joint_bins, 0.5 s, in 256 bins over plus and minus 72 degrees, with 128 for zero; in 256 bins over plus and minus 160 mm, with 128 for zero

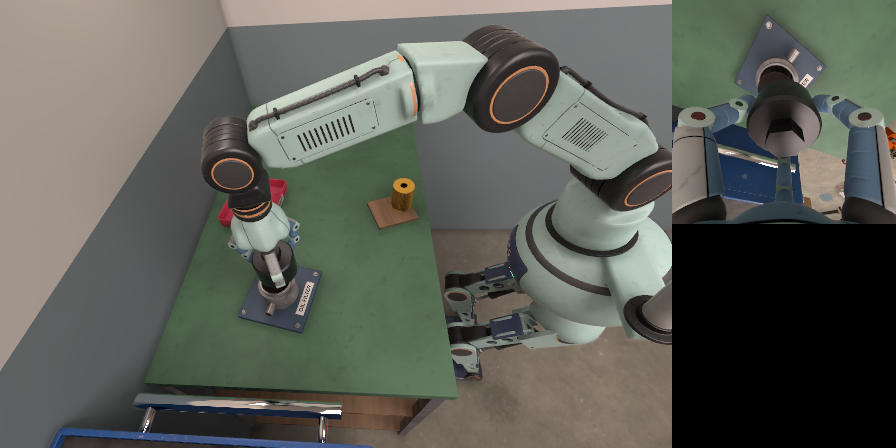R joints -23 41 53 -4 76 -158, 579 240 167, 1 0 -100, -100 -2 -1, 71, tips 0 -43 146, 37 22 146, -38 22 146. Torso joints 227. Base. Camera 371 524 671, 17 -60 -78, -98 -19 -6

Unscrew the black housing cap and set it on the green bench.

122 113 157 126 115 184 101 128 128 128 128 128 128 128 128 128 128 128 128 128
